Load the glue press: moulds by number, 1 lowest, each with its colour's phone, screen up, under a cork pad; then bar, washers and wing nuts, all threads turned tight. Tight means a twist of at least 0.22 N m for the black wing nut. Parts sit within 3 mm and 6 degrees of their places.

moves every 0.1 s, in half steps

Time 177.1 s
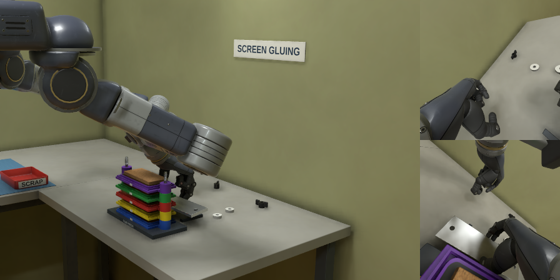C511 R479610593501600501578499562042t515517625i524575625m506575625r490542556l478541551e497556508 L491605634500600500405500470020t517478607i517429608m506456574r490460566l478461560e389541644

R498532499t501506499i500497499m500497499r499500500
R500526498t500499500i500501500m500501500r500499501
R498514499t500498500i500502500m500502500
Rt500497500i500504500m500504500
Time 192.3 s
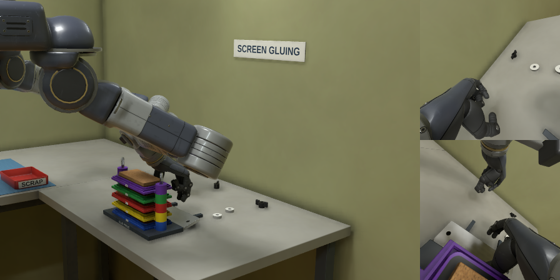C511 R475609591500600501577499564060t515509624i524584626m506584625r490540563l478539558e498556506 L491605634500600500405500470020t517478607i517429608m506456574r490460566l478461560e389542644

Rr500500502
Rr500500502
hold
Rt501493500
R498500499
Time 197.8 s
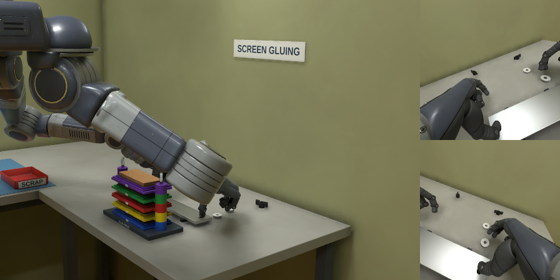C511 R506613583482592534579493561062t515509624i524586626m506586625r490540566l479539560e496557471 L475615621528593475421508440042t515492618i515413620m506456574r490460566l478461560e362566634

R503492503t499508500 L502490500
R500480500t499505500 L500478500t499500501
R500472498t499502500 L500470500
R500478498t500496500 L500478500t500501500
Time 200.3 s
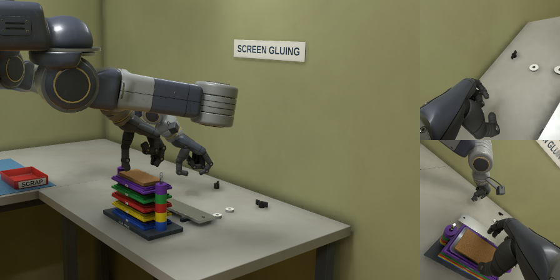C511 R457581576501600501579499561066t515506624i524588626m506588625r490540566l479539560e502534518 L490606634500600499405500469020t516478606i517429607m506456574r490460566l479461560e389541644

R498516499e503494497
R500506498 L500498500502502500500
hold
hold
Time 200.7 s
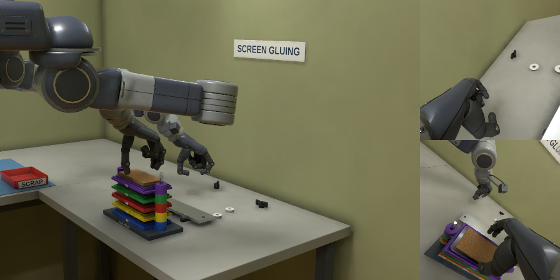C511 R457583576501600501579499561066t515506624i524588626m506588625r490540566l479539560e502533518 L491605634500600500405500470020t516478606i517429607m506456574r490460566l479461560e390541644

hold
R498510499
R497520497
R497520497
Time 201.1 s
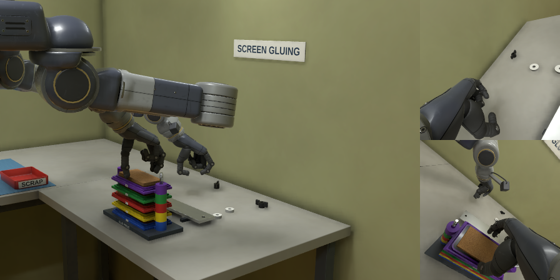C511 R457586575501600501579499561066t515506624i524588626m506588625r490540566l479539560e502534518 L491606634500600500405500470020t516478606i517429607m506456574r490460566l479461560e390541644

R498514499
R498508499
hold
hold
Rt500504500i500497500m500496500
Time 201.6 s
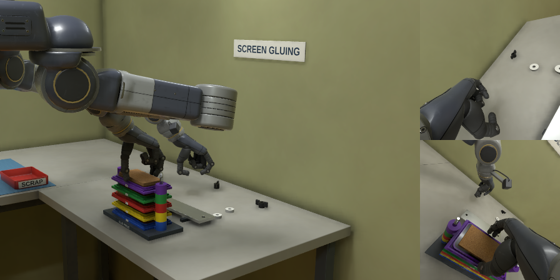C511 R457587576501600501579499561066t515506624i524588626m506588625r490540566l479539560e502535518 L491606634500600500405500470020t516478606i517429607m506456574r490460566l479461560e389541644

Rt500505500i500496500m500495500
Ri500496500
Rt500504500i500495500m500495500
Rt500504500i500495500m500495500
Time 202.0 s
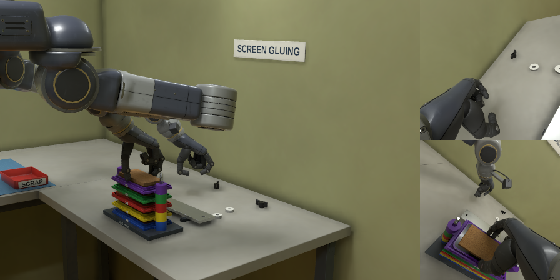C511 R457587575501600501579499562057t515511624i524583626m506583625r490540566l479539560e502535518 L491606634500600500405500470020t516478606i517429607m506456574r490460566l479461560e389541644

Rt500504500i500495500m500495500
Rt500499500i500495500m500500501
Rt500503500i500499500m500499500
Rt500508499i499498499m500497499r500500498l500500498
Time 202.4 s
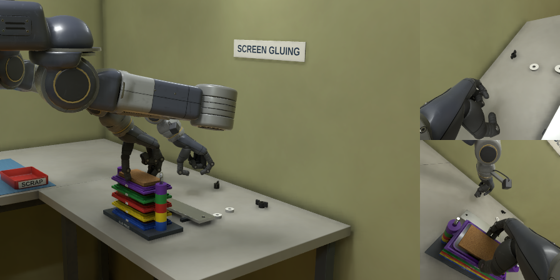C511 R457587576501600501579499562054t515511625i524580626m506580625r490540566l479539560e502535518 L491606634500600500405500470020t516478606i517429607m506456574r490460566l479461560e389541644

Rt501514499i499496500m500495499r500500497
Rt501512499i499495499l501500497
R500498500t501512499i500493500m500494499r500500497
Rm500493499r500500497l501501498
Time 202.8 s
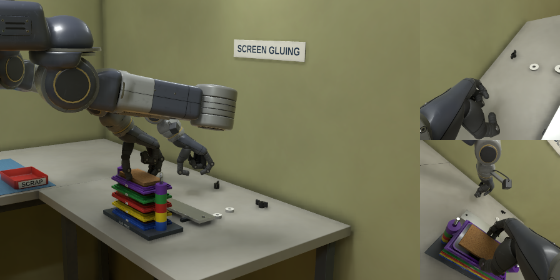C511 R457587576501600501579499562051t515513624i524580625m506580625r490540562l479539557e502535518 L491606634500600500405500470020t516478606i517429607m506456574r490460566l479461560e389541644

R502498500l500500498
Rr500500497l500500498
R500500500
Rt500509499i499495499m500495499l500500499
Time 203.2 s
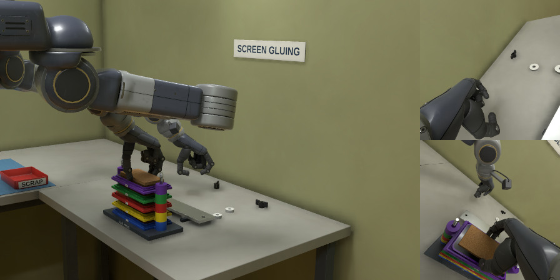C511 R458587576501600501579499561051t515513624i524580626m506579625r490540559l479540554e502535518 L491606634500600500405500470020t516478606i517429607m506456574r490460566l479461560e389541644

Rt500503500i500498500m500498500r500500501
Rt500499500i500501500m500501500l500500501
Rt500498500i500503500m500502500
Rt500497500i500504500m500504500
Rt500496500i500505500m500505500
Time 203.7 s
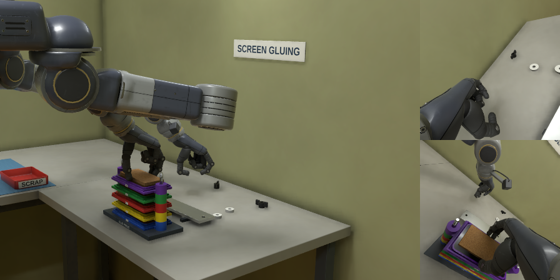C511 R458587576501600501579499562056t515510624i524582626m507582625r490540560l479540555e502535518 L491606634500600500405500470020t516478606i517429607m506456574r490460566l479461560e389541644

Ri500504500m500505500r500500502l500500502
hold
Rr500500502l500500503
Rr500500502
Rr500500502
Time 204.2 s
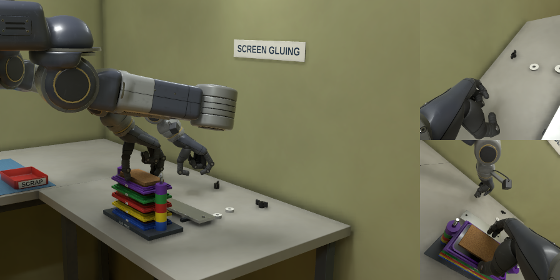C511 R458587576501600501579499562064t515507624i524586626m507587625r491540563l478540558e502535518 L491606634500600500405500470020t516478606i517429607m506456574r490460566l479461560e389541644

Rr500500502l500500501
Rr500500502
R500496498 L498498499t500504500i499495500
R500482498l501499501 L491498496500496500500t499511507i498487509
R500464498e502482501 L484496494500492500500t498513511i498487511
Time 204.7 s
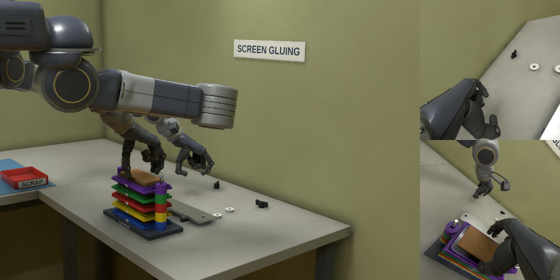C511 R458585576501600501579499561064t515507624i524586626m507587625r491540566l479539559e502535518 L490605634500600500405500468031t516484610i515420613m506456574r490460566l479461560e389541644

R507462496500496500500e506474490 L479496489500490500500i499491509
R521468495500494500500 L478496487502490500500i500496504
R548480493500492500500 L481498480502490500500t498501502i500499501
R572492491500490500500 L482500478500488500500t500501501
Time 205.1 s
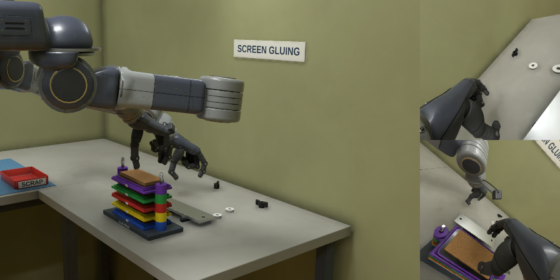C511 R465579575501600501576499565064t515507624i524586626m507587625r491540566l479539560e505530511 L485605631501600500408501461042t514491617i515414619m506456574r490460566l479461560e386542645

R591502493500490500500 L483502471500488500500t501501501
R600506498500490500500e511490399 L482502467500488500500e503506497
R605508508500490500500e504490415 L482506461500488500500
R603510516500488500500e499494436 L485506454500488500500
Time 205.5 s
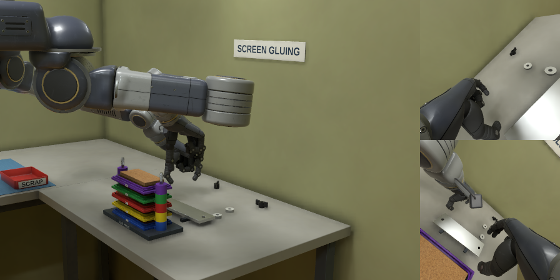C511 R487581576500600500570500571064t515507624i524586626m507587625r491540566l479539560e508528490 L482606623501600500412501452042t515492618i515414619m506456574r490460566l479461560e386544644

R599512528500488500500e498498466 L488506443500488502500
R595516537500488500500e499502488 L492504434500488502500
R589524544502488500500e498512511 L496500425500488500500
R582534550502488500500e499518523 L500494422500486500500
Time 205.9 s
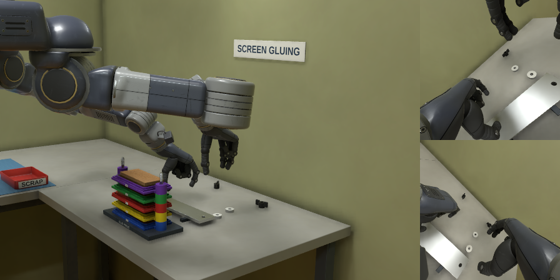C511 R508585585500600500563500577064t515507624i524586626m507587625r491540566l479539560e508528486 L481607609501600500417501444042t515492618i515414619m506456574r490460566l479461560e393548641

R572548551500486500500 L504494423500486500500
R561558547500486500500 L508496430500486500500
R541568535502486500500 L505506453500488500500
R524568523501488498500e493534524 L501518477500492500500
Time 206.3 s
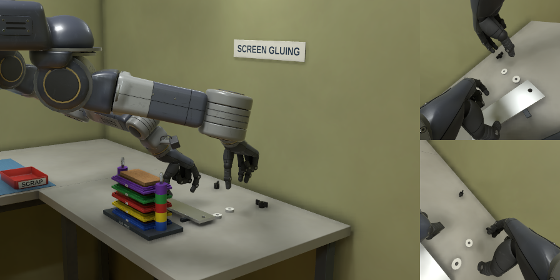C511 R521599594499600500555500583064t515507624i524586626m507587625r491540566l479539560e507535493 L483607596501600500423501436042t515492618i515414619m506456574r490460566l479461560e403551634

R509556510 L499520494500496500500
R497538505500498500500 L498516499
R496518501
R496504499
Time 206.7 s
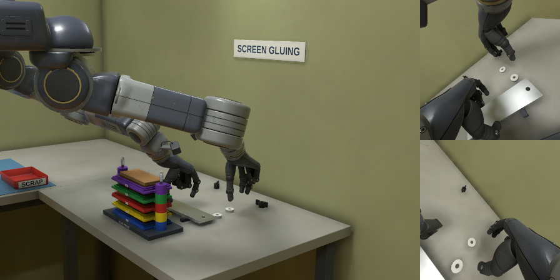C511 R522605595500600500554500584064t515507624i524586626m507587625r491540566l479539560e506539495 L483610596500600500424500435042t515492618i515414619m506456574r490460566l479461560e404553632

R498500499 L500500500
hold
hold
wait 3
L496498501
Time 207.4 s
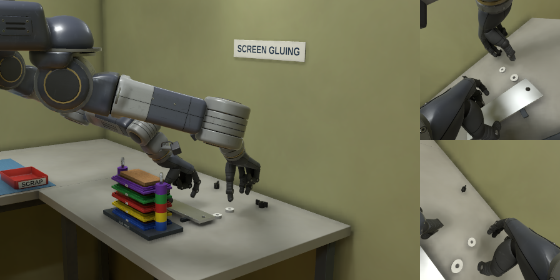C511 R522606595500600500554500584064t515507624i524586626m507587625r491540566l479539560e506539495 L483610596500600500424500435042t515492618i515414619m506456574r490460566l479461560e404553632

hold
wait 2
Ri499501500m500499500
Rt500496501i498506501m499488496
Rt500489500i495513500m498466479
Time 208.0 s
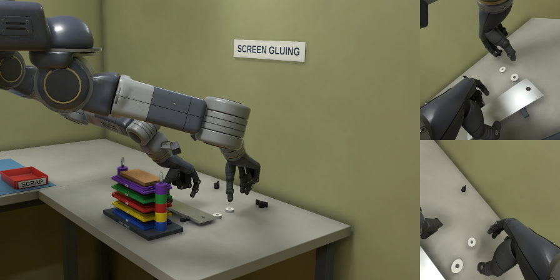C511 R522606595500600500554500584065t515505625i523590626m506579623r491540566l479539560e506539495 L483610596500600500424500435042t515492618i515414619m506456574r490460566l479461560e404553633

Rt500484499i494516498m499461461
Rt500485498i493513497m501472459
hold
Rm501497489
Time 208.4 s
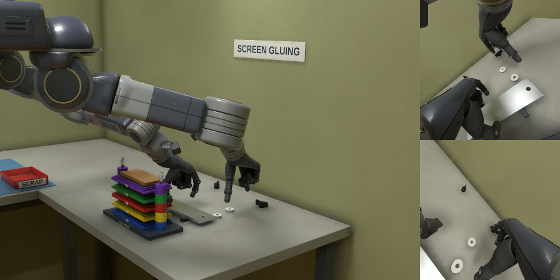C511 R522606595500600500554500584071t515488623i515606624m506544580r491540566l479539560e506539495 L483610596500600500424500435042t515492618i515414619m506456574r490460566l479461560e404553633

Rm500499494
Rm500500495
hold
hold
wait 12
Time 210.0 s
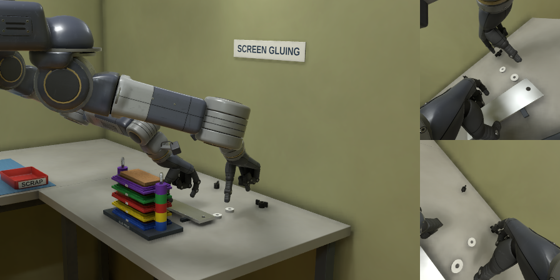C511 R522606595500600500554500584072t515488623i515606623m506544574r491540566l479539560e506539495 L483610596500600500424500435042t515492618i515414619m506456574r490460566l479461560e404553633

Rt500502501i500496502 L498512499
R498496499t500510501i500484501 L498524499502502500500
Rt500512501i500483499 L498526499e498504499
Rt500513501i500489499 L498520500t500498497i500504494
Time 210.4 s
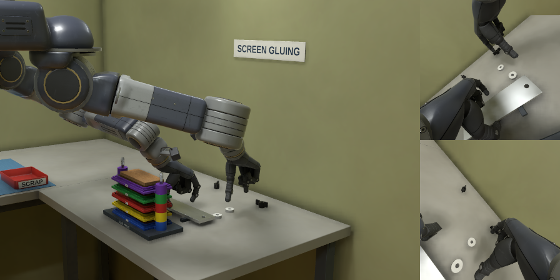C511 R522605595500600500554500584058t515494624i515591625m506544574r491540566l479539560e506539494 L482614596500600501423501436042t515492618i515414619m506456574r490460566l479461560e404554632

Ri500491488 L498512500t500495492i500505492
Ri501488484 L498506499i500505492
Rt500501497 Lt501496493i501504494
Rt500505494i501491493 Lt501495495i501505496
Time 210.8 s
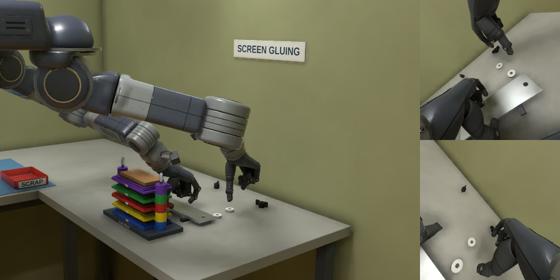C511 R522605595500600500554500584042t515503625i516577609m506544574r491540566l479539560e506539494 L482616596500600501423501436034t515487610i515421610m506456574r490460566l479461560e403555632

Rt500510486i500497498 Li501504498
Rt501511484i501495500 Lt501495498i501504500
Rt501510487 Lt501495499i501505500
Rt501509494i500498500 Lt501495500i501505500
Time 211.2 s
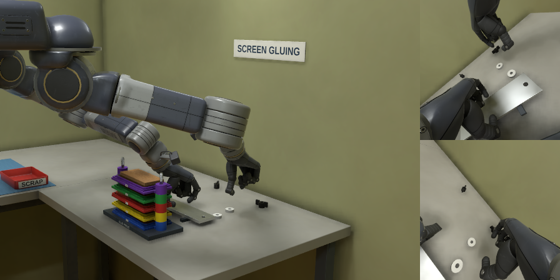C511 R522605595500600500554500584026t516516609i517572608m506544574r491540566l479539560e506539494 L482616596500600501423501436025t516481607i517426608m506456574r490460566l479461560e403555632

Rt499501501i500496499l500500499 L498494500t500496500i500505500
Rt500501500i500500499l500501500 L498488500i500505500
Rt500501499i500497499 L498482499i500505500
Rt501508496i501494498m500500497r499501498l500501498 L498476499t500499500i500505500
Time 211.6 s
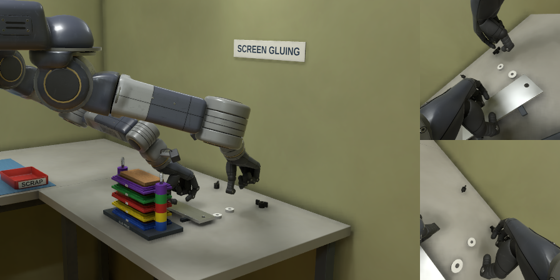C511 R522605595500600500554500584022t516520608i517570607m506544574r491540566l479539559e506539494 L482614596501600501423501436018t517477607i517432608m506456574r490460566l479461560e403554632

Rt501501498i500500501m501500500r499500500l500499500 L498472500t501497500i501505500
Rt501501500i500503501m500500501r500500501l500499501 L498472500t501496500i501505500
Ri499505501 L500480498t501495500i501505500
Rt500500501 Lt500496500i500505500
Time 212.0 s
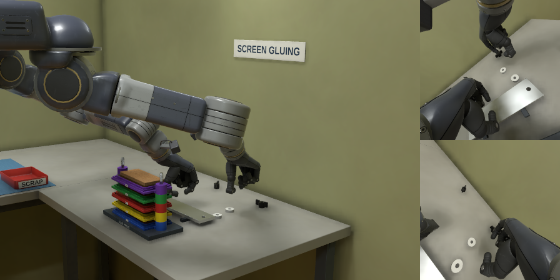C511 R522605595500600500554500584019t517523606i517570608m506544574r490540566l479539560e506539494 L482609596501600501423501436011t517473607i518438608m506456574r490460566l479461560e404553633

Lt500496500i500505500
Lt500496500i500505500
Lt500496500i501505500
Lt500496500i501505500
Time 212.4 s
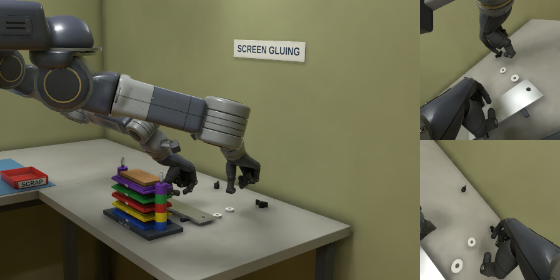C511 R522605595500600500554500584020t517523607i517571607m506544574r490540566l479539560e506539494 L483609596500600501423501436003t517468607i519444608m506456574r490460566l479461560e404553633

Lt500496499i501505499
Lt500496499
Lt500502500i498492500
L498502500t500511501i498482500
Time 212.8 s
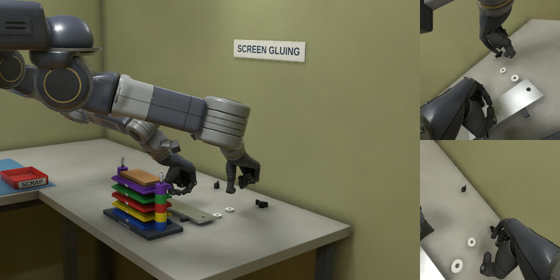C511 R522605595500600500554500584020t517523607i517571607m506544574r490540566l479539560e506539494 L483609596500600501423501436000t517464606i519447608m506456574r490460566l479461560e404553633

L498504500t499518502i497475500
Lt497518508i497474511e500498502
Lt497517510
hold
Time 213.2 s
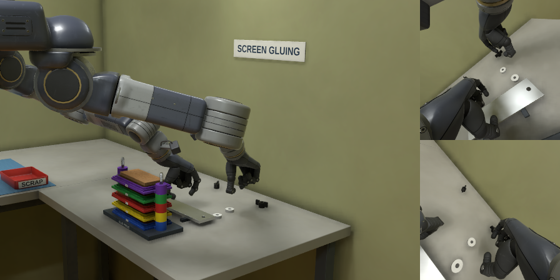C511 R522605595500600500554500584020t517523607i517571607m506544574r490540566l479539560e506539494 L483610596501600501423501436034t515485614i515416617m506456574r490460566l479461560e404553633

Li500498502
Lt499503502
Lt500502501
Lt501501501
